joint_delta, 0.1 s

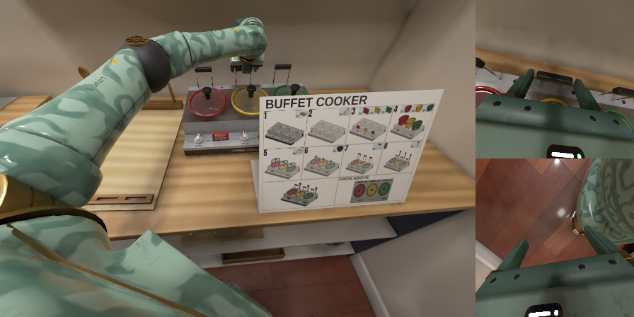R joints 30 32 -122 56 -135 22 -118, 83 -323 407, -26 0 -97, -1 100 0, 110. L joints 103 29 -97 53 73 -77 91, 773 366 1025, 62 43 -66, 57 -82 -1, 78. Torso joints 278. Base. Head 30 50. Camera 158 38 1309, 56 32 -77, 50 -87 0

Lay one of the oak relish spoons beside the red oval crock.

R500500500500499500500500 L517549501606506442561500 B500500500
